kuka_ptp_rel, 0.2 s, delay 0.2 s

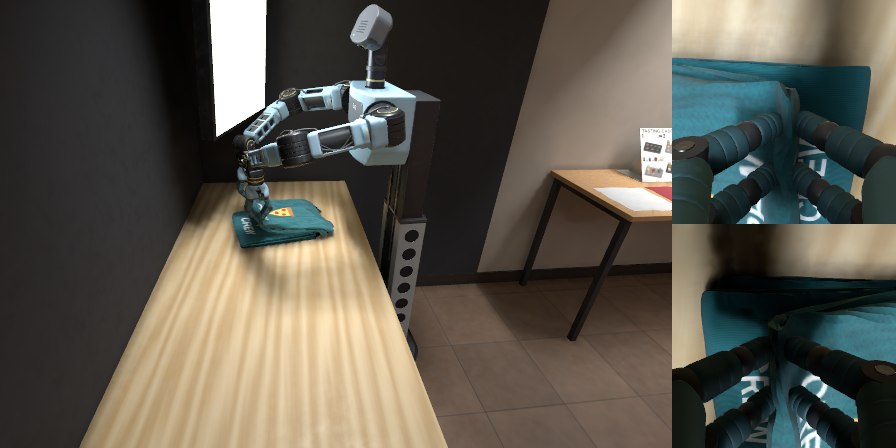R joints 81 38 -107 85 -94 68 37, 499 -193 120, -3 0 -100, -98 -20 3, 2, tips 18 -11 129, 19 7 128, -19 9 129, -19 -10 129. L joints 80 8 -108 75 87 -69 -99, 462 -10 121, -3 0 -100, 98 20 -3, 2, tips 19 11 129, 19 -7 128, -19 -9 128, -19 10 129. Torso joints 803. Base. Camera 425 1258 778, -17 -86 -48, -98 18 4

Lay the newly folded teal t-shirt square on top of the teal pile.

R: PTP_REL {A1 -1.59, A2 -3.27, A3 0.74, A4 -6.35, A5 1.67, A6 0.03, A7 -3.42}
R: GRIP(0.0)
L: PTP_REL {A1 -1.56, A2 -1.30, A3 0.50, A4 -5.01, A5 0.56, A6 0.41, A7 -3.68}
L: GRIP(0.0)
